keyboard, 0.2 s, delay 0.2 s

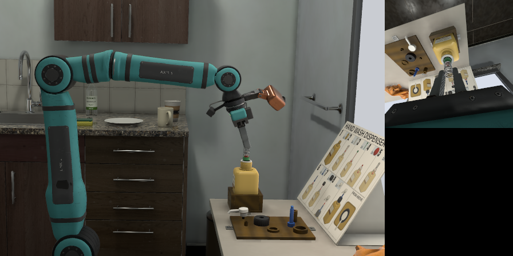R 187 330 1800, 32 95 0, 0 -1 100, 19. Camera 549, 0 16 99, 100 -3 0

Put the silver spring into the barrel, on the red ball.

> f13 x9
